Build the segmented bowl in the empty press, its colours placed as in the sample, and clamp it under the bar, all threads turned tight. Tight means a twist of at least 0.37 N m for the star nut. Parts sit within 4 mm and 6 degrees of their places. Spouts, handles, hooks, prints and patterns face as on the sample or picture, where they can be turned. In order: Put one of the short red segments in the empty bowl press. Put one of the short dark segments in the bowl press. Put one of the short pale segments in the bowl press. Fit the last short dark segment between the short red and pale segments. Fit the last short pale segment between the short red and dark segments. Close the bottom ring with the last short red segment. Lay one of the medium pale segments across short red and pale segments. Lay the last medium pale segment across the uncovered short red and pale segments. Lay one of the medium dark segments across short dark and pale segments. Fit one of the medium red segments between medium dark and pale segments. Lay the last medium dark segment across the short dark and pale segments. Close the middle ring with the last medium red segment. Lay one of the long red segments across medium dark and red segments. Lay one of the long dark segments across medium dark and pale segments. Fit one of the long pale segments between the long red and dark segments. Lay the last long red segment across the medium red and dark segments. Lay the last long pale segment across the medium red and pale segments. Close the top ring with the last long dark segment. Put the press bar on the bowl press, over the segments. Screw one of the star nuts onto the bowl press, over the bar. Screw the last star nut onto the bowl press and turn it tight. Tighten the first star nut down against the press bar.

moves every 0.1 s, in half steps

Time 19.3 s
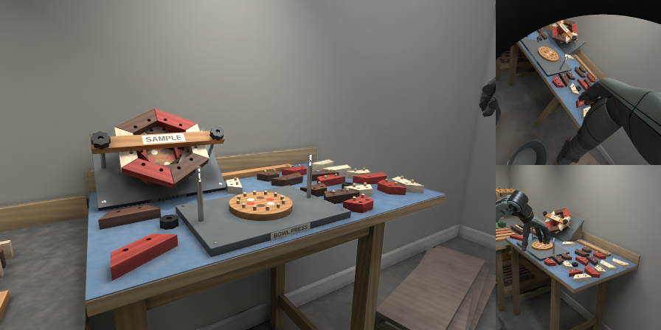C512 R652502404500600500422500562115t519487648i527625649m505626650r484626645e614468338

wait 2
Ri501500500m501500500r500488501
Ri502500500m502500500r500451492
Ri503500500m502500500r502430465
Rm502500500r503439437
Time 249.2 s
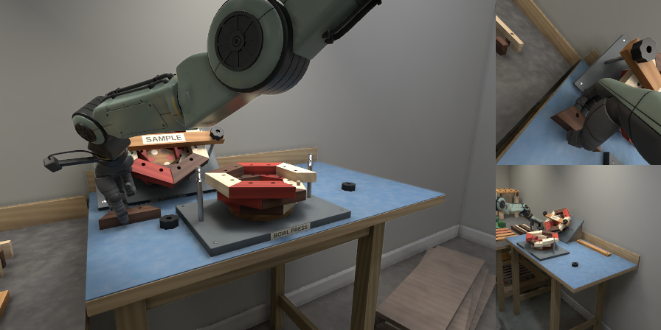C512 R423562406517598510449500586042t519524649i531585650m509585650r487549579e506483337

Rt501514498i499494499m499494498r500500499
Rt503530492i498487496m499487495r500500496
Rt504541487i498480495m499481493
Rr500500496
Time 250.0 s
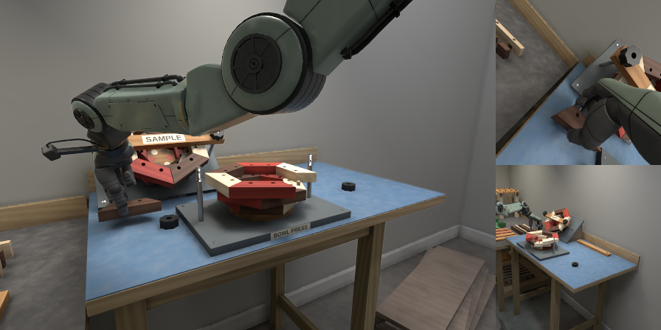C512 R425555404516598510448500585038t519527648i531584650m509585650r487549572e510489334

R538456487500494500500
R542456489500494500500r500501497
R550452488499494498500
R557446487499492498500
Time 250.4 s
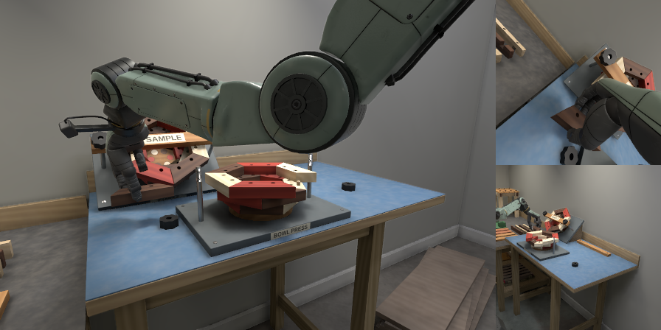C512 R436545401515598511443499582038t519527648i531584650m509585650r487550569e520498329

R563440485499492498500r500501498
R570434485499492498500
R574432486499490498500
R575432488499490498500
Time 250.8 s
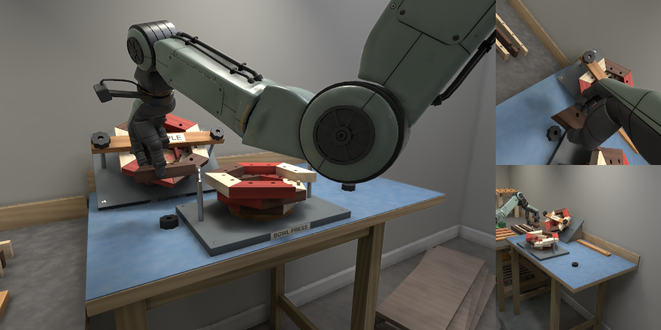C512 R451530397514598512437499578038t519527648i531584650m509585650r487551567e531506326

R578442488499490498500
R583460492499488498500
R590480494500488497500
R599494495499488496500
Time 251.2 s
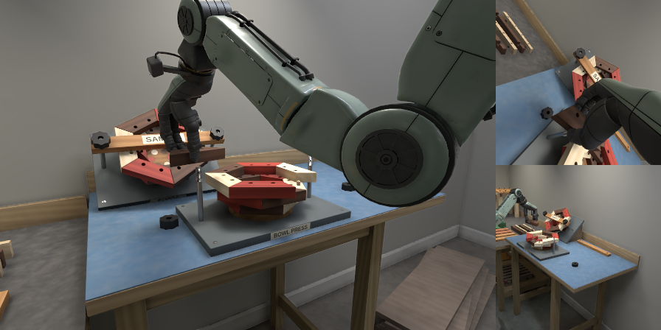C512 R470523395513598514430499572038t519527648i531584650m509585650r487551567e542511324

R603502497497486497500
R604506501499486498500
R602512505499486498500
R602518508499486498500
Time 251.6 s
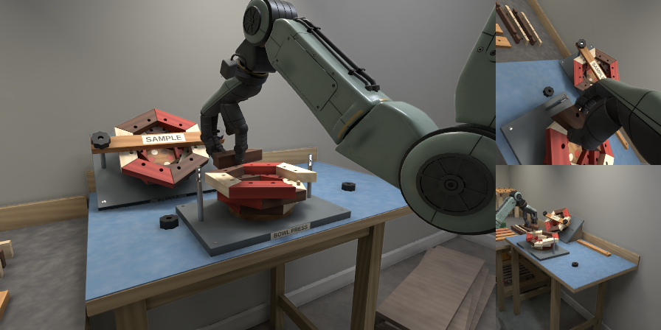C512 R493524396511598515423499563038t519527648i531584650m509585650r487551567e557516318

R601518511499488498500
R601518513499488498500
R594516514500488500500
R587516515502488499500
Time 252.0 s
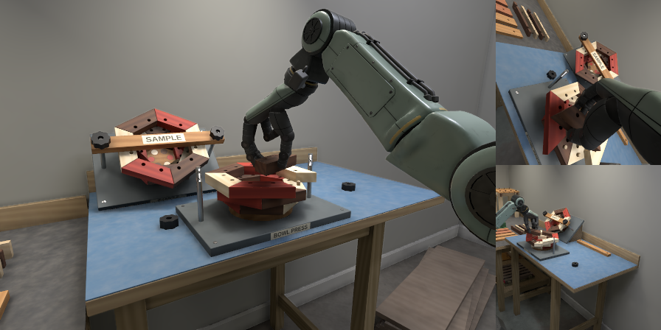C512 R515528398509598516417499555038t519527648i531584650m509585650r487551567e567518312

R573516513500490497500
R557516510499492498500
R542516507
R529514505500498497500
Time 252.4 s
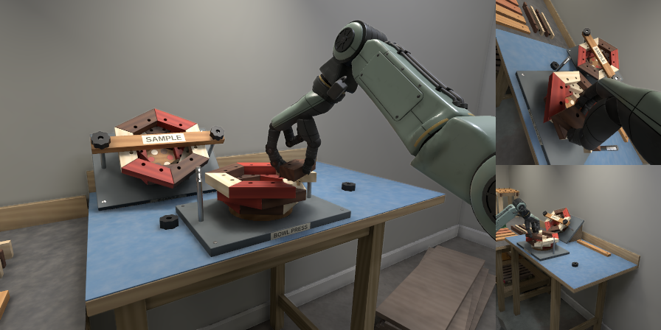C512 R527532400509598516414499551038t519527648i531584650m509585650r487551567e571519309

R517510505500498497500
hold
hold
R500498500
hold
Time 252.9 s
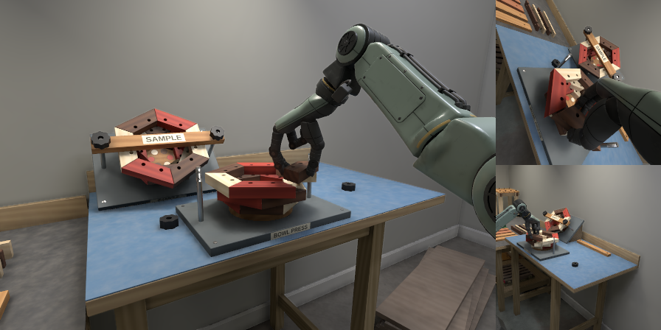C512 R528533401510598516414500550038t519527648i531584650m509585650r487551567e571519309

hold
R499500498
R497506500
R497510500502502499500
R497514500
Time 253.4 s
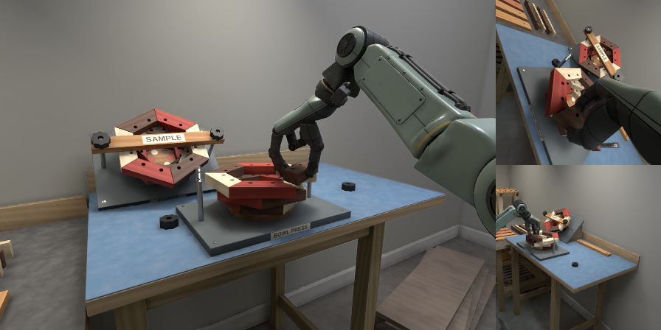C512 R527534401510598517414500551038t519527648i531584650m509585650r487551567e571519308

R497518500500500500500
R498514501
R498510501
R500508500
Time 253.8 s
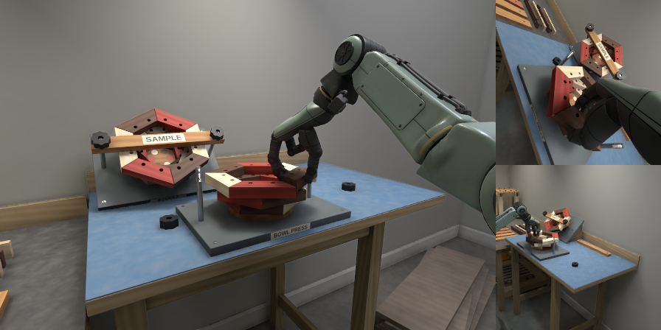C512 R527537401510598517414500551038t519527648i531584650m509584650r487551567e572519307

R500510500
R500512500
R500514500
R502516499
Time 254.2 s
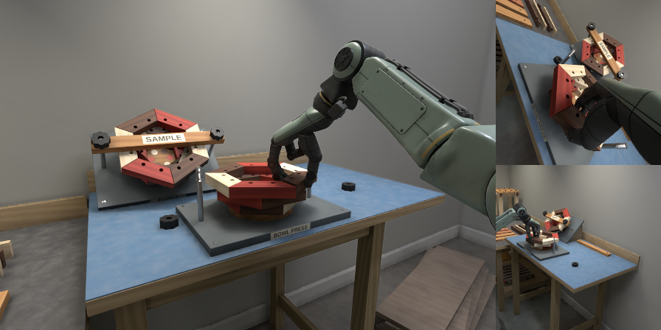C512 R527540401510598517414500551038t519527648i531584650m509584650r487551567e572519306

R502516499
hold
hold
R501510502
hold
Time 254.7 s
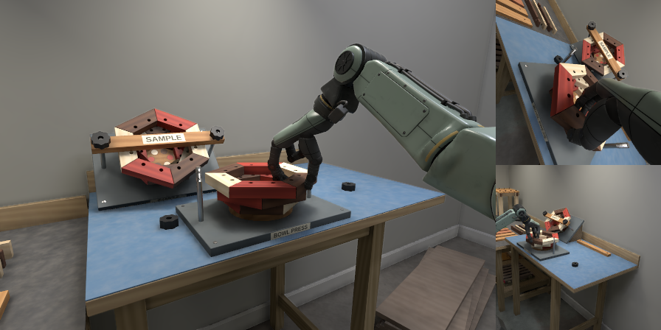C512 R527541401510598517414499551038t519527648i531584650m509584650r487551567e572519305

Rt504531491i498484496m499485495
R500508500t501511498i499495499m500495499
R500506500t500499500i500501500m500500501
R501504502m500501500
R503502500i500501500
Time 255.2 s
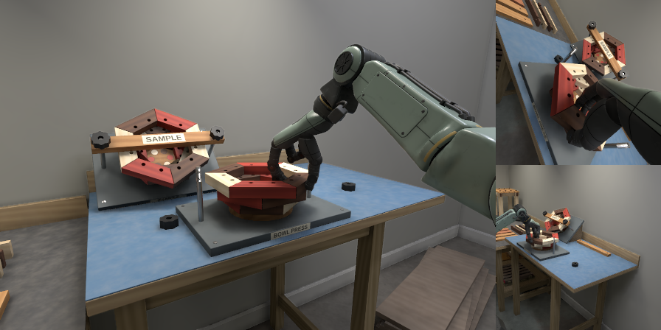C512 R527541401510598517414500551042t519525648i531586650m509586650r487551567e572519305

R502498499t500500499i500501500m500501499
Rt500498500i500502500m500502500
R500496500t500493500i500506500m500506500r500499504
R498492501i500509500m499509500r500497507
R498474504i500506500m499506500r500498509
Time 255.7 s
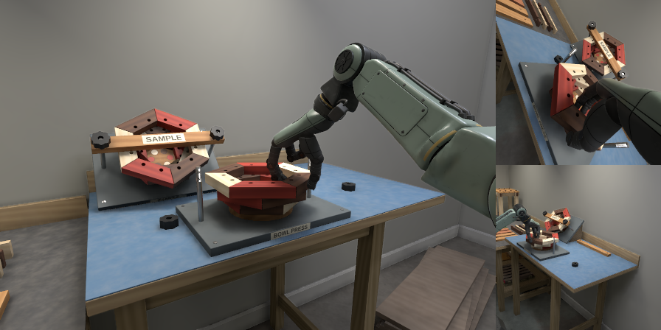C512 R527540401510598517414500551054t519520648i531592650m509592650r487550571e572519306

R496458511498502501500t500499500i500501500m499501500r500499507
R489462527498506501500r500500505
R482474545497510503500r500500503
R473484565494514502500r500500502
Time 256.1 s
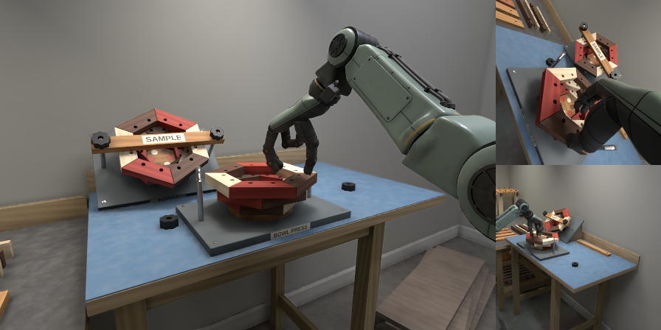C512 R525532407510598515416500555056t519518648i531593650m508594650r487549578e569518315

R467490580494516502500
R466492585495516504500
R467494580497516505500
R473494571498514504500
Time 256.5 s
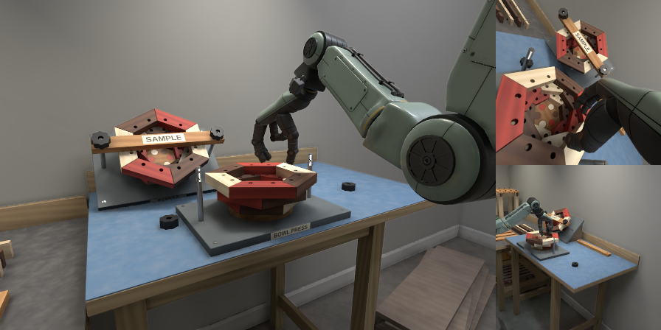C512 R517531425509599509424501565056t519518648i531593650m508593650r487549579e563513332

R477494557498512504500
R482496545498510504500
R488498533500506503500
R494498518
